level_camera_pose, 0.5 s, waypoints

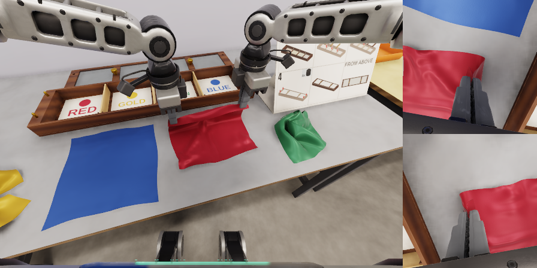R 128 328 378, 0 100 1, 26 1 -97, 2. L -81 329 312, 0 100 0, -25 0 97, 2. Base. Head 0 52. Camera 414, 0 79 62, 100 0 0
R532582345500600501526501403002 L480582328500600500475500597002 B500500500 E500500

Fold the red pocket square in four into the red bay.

R536592329500600500526500403000 L484592313500600500474500597000 E501500
